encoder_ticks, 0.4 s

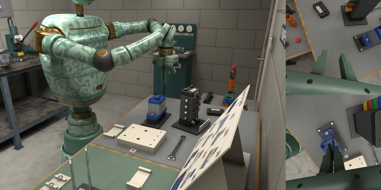R joints 82 4 -56 65 120 -147 -145, 557 -42 193, -1 0 -100, 97 -26 -1, 5. L joints 106 55 -106 119 -127 59 24, 516 173 176, 48 -32 -82, -54 -84 0, 30. Torso joints 351. Base. Camera 908 -999 506, -41 84 -35, 90 43 0
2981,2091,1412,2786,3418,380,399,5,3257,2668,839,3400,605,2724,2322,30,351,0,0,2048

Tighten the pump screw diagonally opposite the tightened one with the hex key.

2985,2101,1389,2791,3403,423,508,0,3256,2668,839,3398,606,2724,2321,30,351,0,0,2048
